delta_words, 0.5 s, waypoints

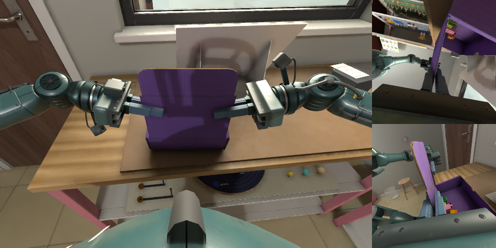R 76 256 292, -97 26 2, 2 1 100, 7. L -64 251 293, 97 25 1, -1 1 100, 8. Base. Head 0 46. Camera 428, 0 71 70, 100 0 0

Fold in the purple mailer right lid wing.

R left 1 down 5 away 9 ccw 1 tipright 1 open 11 L right 2 down 7 away 9 cw 1 tipleft 1 close 4 B500500500 E501499
